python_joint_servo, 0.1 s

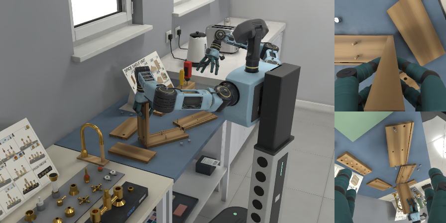R joints 96 66 -80 97 -56 87 53, 465 -220 1073, -3 56 -83, -95 25 20, 112, tips 19 -66 131, 19 66 131, -19 66 132, -19 -66 132. L joints 124 72 -119 108 -79 90 103, 439 341 998, 0 -1 -100, 35 94 -1, 9, tips 19 11 131, 19 -14 130, -19 -14 131, -19 11 130. Torso joints 669. Base. Camera -828 1604 1869, 60 -68 -43, -75 -66 0
right.servo_j([1.675, 1.149, -1.400, 1.694, -0.984, 1.519, 0.923])
right.gripper.move(0.112)
right.move_thumb(0.019, -0.066, 0.131)
right.move_index(0.019, 0.066, 0.131)
right.move_middle(-0.019, 0.066, 0.132)
right.move_ring(-0.019, -0.066, 0.132)
left.servo_j([2.166, 1.248, -2.069, 1.878, -1.371, 1.576, 1.797])
left.gripper.move(0.009)
left.move_thumb(0.019, 0.011, 0.131)
left.move_index(0.019, -0.014, 0.130)
left.move_middle(-0.019, -0.014, 0.131)
left.move_ring(-0.019, 0.011, 0.130)
torso.move(0.669)
base.move(0.000, 0.000, 0.000)

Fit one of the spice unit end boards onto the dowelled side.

right.servo_j([1.675, 1.145, -1.400, 1.689, -0.984, 1.520, 0.922])
right.move_thumb(0.019, -0.066, 0.132)
right.move_index(0.019, 0.066, 0.132)
right.move_ring(-0.019, -0.065, 0.132)
left.servo_j([2.153, 1.248, -2.077, 1.881, -1.379, 1.557, 1.802])
left.gripper.move(0.000)
left.move_thumb(0.019, -0.016, 0.116)
left.move_index(0.018, 0.027, 0.101)
left.move_middle(-0.020, 0.027, 0.100)
left.move_ring(-0.020, -0.028, 0.100)
